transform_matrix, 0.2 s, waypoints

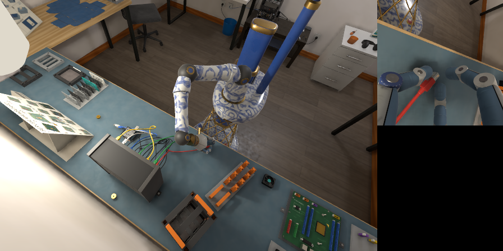R 432 1 31, -49 52 -70, 36 85 37, 21, tips 0 -22 147, 15 8 145, -15 9 145. Base. Camera 910 26 953, -49 -18 -85, -44 89 7
matrix: -0.791 0.365 -0.490 0.432 0.073 0.853 0.517 0.001 0.607 0.374 -0.701 0.031; gripper: 0.021; thumb: 0.000 -0.022 0.147; index: 0.015 0.008 0.145; middle: -0.015 0.009 0.145
base: 0.000 0.000 0.000

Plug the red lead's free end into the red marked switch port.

matrix: -0.790 0.366 -0.492 0.430 0.072 0.852 0.518 -0.013 0.608 0.374 -0.700 0.035; gripper: 0.013; thumb: 0.000 -0.017 0.145; index: 0.013 0.008 0.145; middle: -0.013 0.008 0.145
